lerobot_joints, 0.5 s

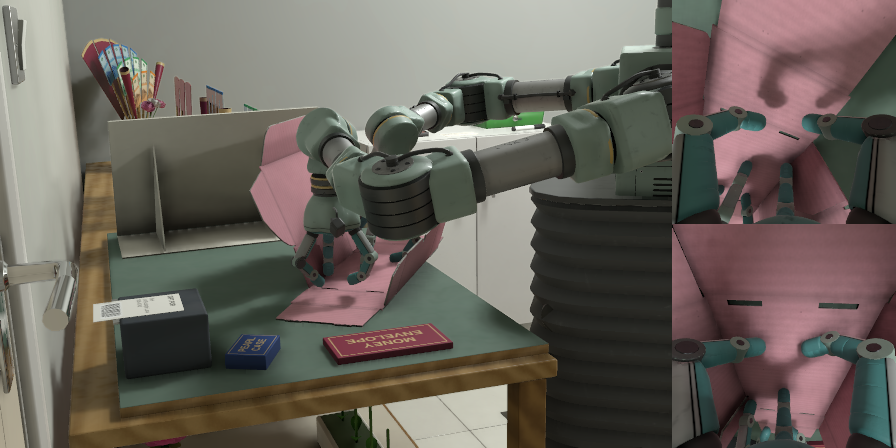R joints 87 20 -95 97 -124 89 82, 510 -21 18, 10 14 -99, -86 51 -1, 75, tips 0 -30 132, 25 14 129, -67 39 146. L joints 74 31 -71 93 -145 124 70, 530 158 35, 0 -3 -100, 58 82 -3, 74, tips 0 30 132, 26 -15 133, -67 -35 146. Torso joints 242. Base. Camera 91 1405 439, 32 -92 -23, -95 -32 -4
{"right_j1.pos": 86.5, "right_j2.pos": 20.5, "right_j3.pos": -95.2, "right_j4.pos": 97.1, "right_j5.pos": -124.4, "right_j6.pos": 89.3, "right_j7.pos": 82.1, "right_grip.pos": 53, "right_thumb_x.pos": 0.0, "right_thumb_y.pos": -30.2, "right_thumb_z.pos": 132.2, "right_index_x.pos": 25.1, "right_index_y.pos": 14.1, "right_index_z.pos": 129.5, "right_middle_x.pos": -67.2, "right_middle_y.pos": 38.5, "right_middle_z.pos": 146.3, "left_j1.pos": 74.0, "left_j2.pos": 31.2, "left_j3.pos": -70.9, "left_j4.pos": 92.6, "left_j5.pos": -145.5, "left_j6.pos": 123.6, "left_j7.pos": 69.8, "left_grip.pos": 52, "left_thumb_x.pos": 0.0, "left_thumb_y.pos": 29.8, "left_thumb_z.pos": 132.4, "left_index_x.pos": 26.2, "left_index_y.pos": -14.8, "left_index_z.pos": 132.8, "left_middle_x.pos": -66.9, "left_middle_y.pos": -34.6, "left_middle_z.pos": 146.4, "t1.pos": 241.6, "forward.pos": 0.0, "left.pos": 0.0, "turn_left.pos": 0.0}

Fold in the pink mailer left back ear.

{"right_j1.pos": 85.9, "right_j2.pos": 20.0, "right_j3.pos": -96.0, "right_j4.pos": 96.7, "right_j5.pos": -125.3, "right_j6.pos": 88.9, "right_j7.pos": 82.5, "right_grip.pos": 51, "right_thumb_x.pos": 0.0, "right_thumb_y.pos": -29.8, "right_thumb_z.pos": 132.7, "right_index_x.pos": 26.3, "right_index_y.pos": 14.6, "right_index_z.pos": 133.0, "right_middle_x.pos": -61.9, "right_middle_y.pos": 36.5, "right_middle_z.pos": 148.0, "left_j1.pos": 73.9, "left_j2.pos": 35.2, "left_j3.pos": -71.4, "left_j4.pos": 96.5, "left_j5.pos": -143.5, "left_j6.pos": 122.6, "left_j7.pos": 64.8, "left_grip.pos": 52, "left_thumb_x.pos": 0.0, "left_thumb_y.pos": 29.9, "left_thumb_z.pos": 132.4, "left_index_x.pos": 26.1, "left_index_y.pos": -14.6, "left_index_z.pos": 132.6, "left_middle_x.pos": -63.7, "left_middle_y.pos": -38.4, "left_middle_z.pos": 148.5, "t1.pos": 241.3, "forward.pos": 0.0, "left.pos": -0.1, "turn_left.pos": 0.0}
